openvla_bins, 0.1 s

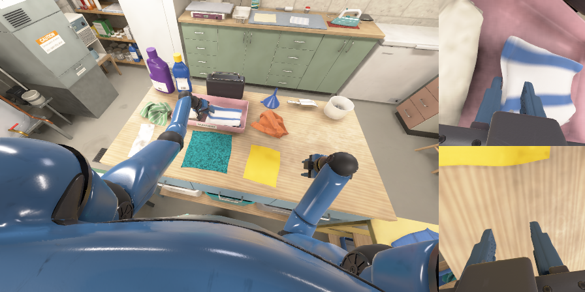R 397 104 673, 7 22 97, 19 -96 20, 48. L -57 -225 959, 54 13 83, 84 -14 -53, 28. Base. Camera 733, 0 -53 -85

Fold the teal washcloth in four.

128 128 128 128 128 128 131 127 127 127 128 128 128 76 128 128 128
